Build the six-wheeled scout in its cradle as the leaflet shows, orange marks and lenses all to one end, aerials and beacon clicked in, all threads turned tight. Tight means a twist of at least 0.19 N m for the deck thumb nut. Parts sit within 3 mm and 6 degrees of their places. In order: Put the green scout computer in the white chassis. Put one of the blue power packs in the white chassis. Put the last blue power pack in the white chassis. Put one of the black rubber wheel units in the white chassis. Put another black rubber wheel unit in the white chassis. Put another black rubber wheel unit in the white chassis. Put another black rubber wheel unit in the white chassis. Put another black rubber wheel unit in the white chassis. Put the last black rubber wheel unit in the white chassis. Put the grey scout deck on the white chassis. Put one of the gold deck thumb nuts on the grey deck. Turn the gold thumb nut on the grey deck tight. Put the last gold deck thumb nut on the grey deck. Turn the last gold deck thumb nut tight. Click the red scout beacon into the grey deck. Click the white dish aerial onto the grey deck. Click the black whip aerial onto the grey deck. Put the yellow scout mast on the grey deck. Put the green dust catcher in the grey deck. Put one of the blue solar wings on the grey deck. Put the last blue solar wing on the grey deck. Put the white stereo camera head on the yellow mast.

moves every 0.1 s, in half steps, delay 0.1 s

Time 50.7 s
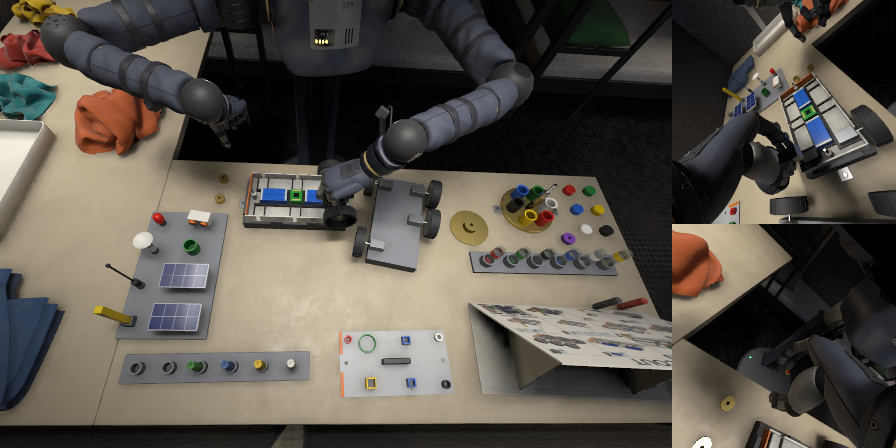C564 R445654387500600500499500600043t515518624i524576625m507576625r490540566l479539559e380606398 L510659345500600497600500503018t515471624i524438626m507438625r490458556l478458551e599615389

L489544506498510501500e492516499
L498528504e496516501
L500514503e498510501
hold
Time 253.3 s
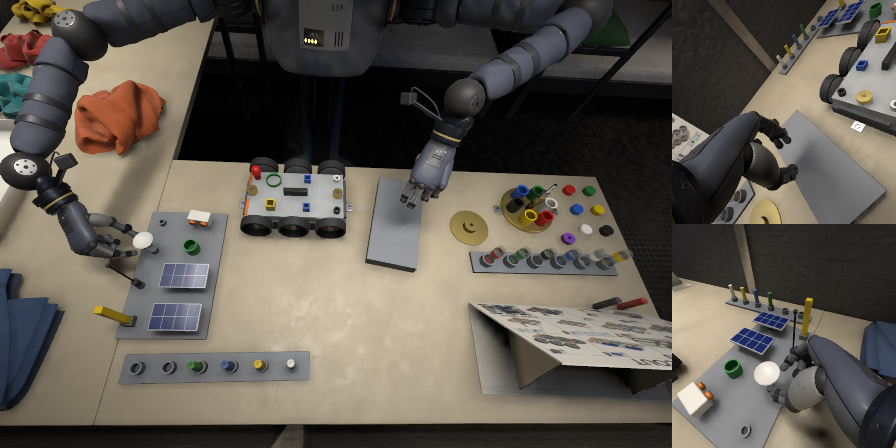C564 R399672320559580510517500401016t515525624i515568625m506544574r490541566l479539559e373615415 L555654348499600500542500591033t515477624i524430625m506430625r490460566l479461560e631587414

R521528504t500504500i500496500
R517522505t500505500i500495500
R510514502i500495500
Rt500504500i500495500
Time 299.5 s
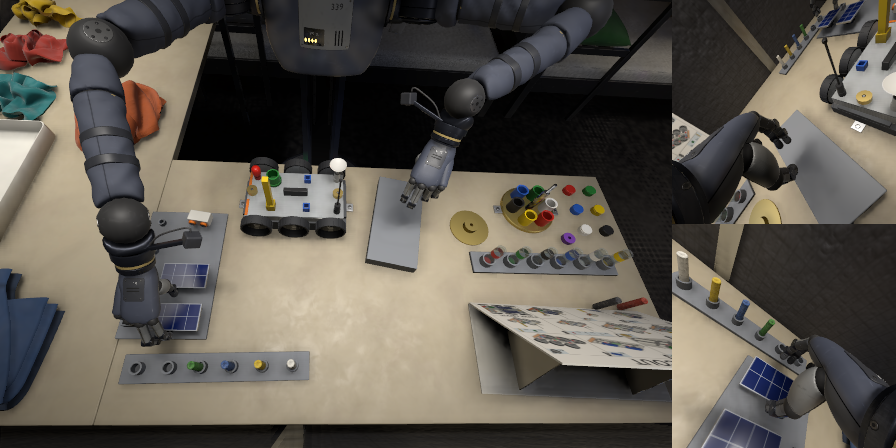C564 R428667281500600499500499400068t515505625i524588626m506589625r490540566l478539560e405596379 L555654348499600500542500591033t515477624i524430625m506430625r490460566l479461560e631587414

R500514500e506500498
R498528501
R498532501
R498530501t500503500i500496500m500496500
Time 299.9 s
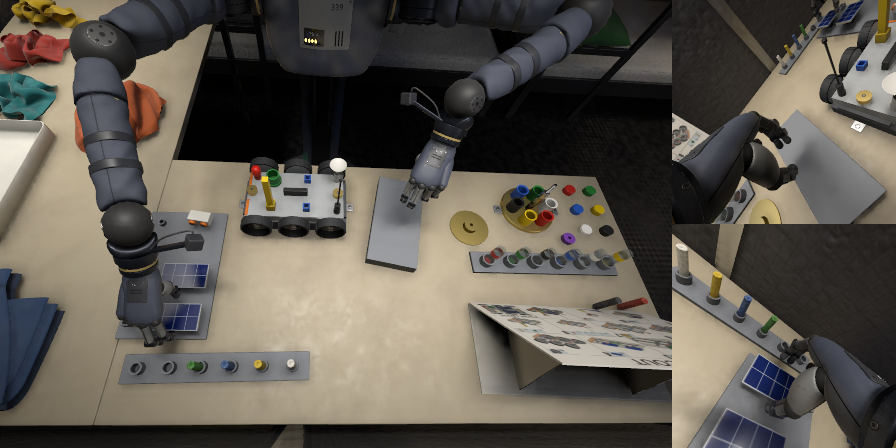C564 R428671281500600500500500400068t515505625i524588626m506589625r490540566l478539560e406597379 L555654348499600500542500591033t515477624i524430625m506430625r490460566l479461560e631587414

R500522500t500504500m500495500
R500514500i500495500m500495500
Rt500504500i500495500m500495500
hold
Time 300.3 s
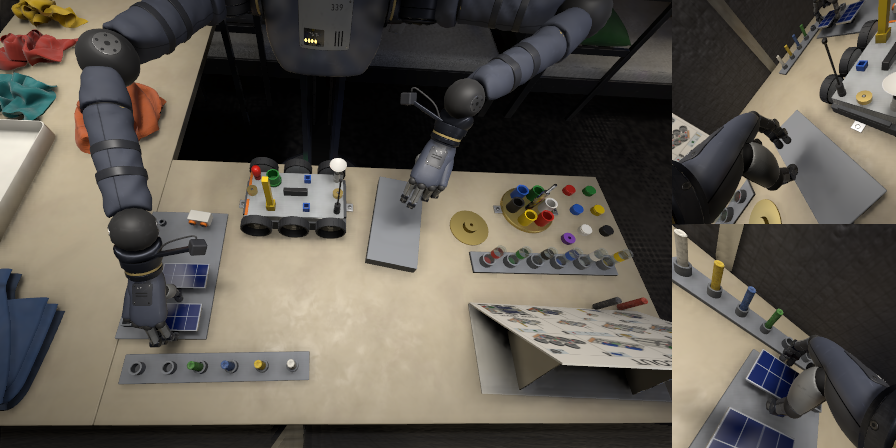C564 R428676281500600499500499400058t515509625i524583626m506583625r490540566l478539560e406600378 L555654348499600500542500591033t515477624i524430625m506430625r490460566l479461560e631587414

Rt500504500i500495500m500495500
Rt500504500i500495500m500495500
Rt500499500i500499500m500495500
Rt500503500i500499500m500499500r500500499
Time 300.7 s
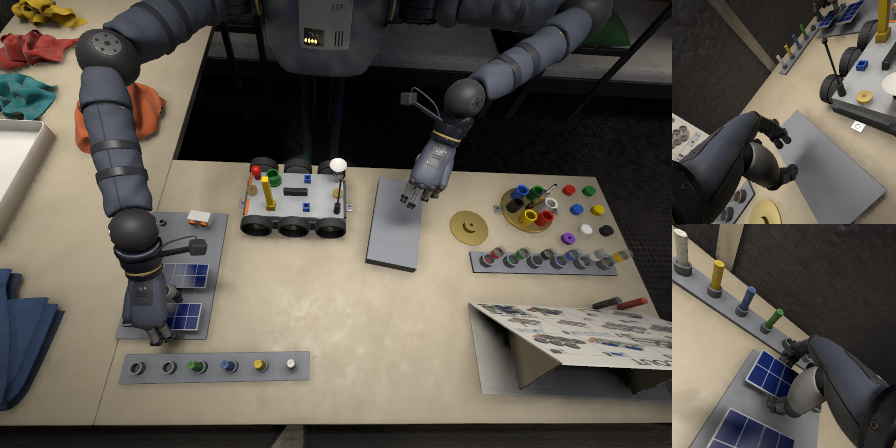C564 R428675281500600499500499400053t515511625i524579626m506579626r490540566l478539560e406600378 L555654348499600500542500591033t515477624i524430625m506430625r490460566l479461560e631587414

R501500502t500508499i500497499m500498499r500500497l501500498
Rt501513499i499495500m500496499
Rr500500497l501501497
R500494500t501512499i499492500m500493499r500500497
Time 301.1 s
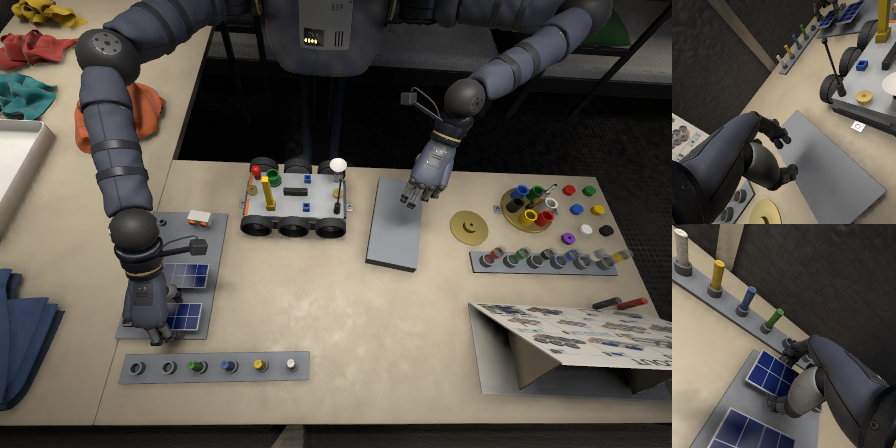C564 R428676281500600499500499400052t515513624i523580626m506580625r490540563l479539557e406600378 L555654348499600500542500591033t515477624i524430625m506430625r490460566l479461560e631587414

R500488500i500492499r500500497l501500497
R498482501r500500497l500500498
R498480501r500500497l500500498
R500478500l500500498
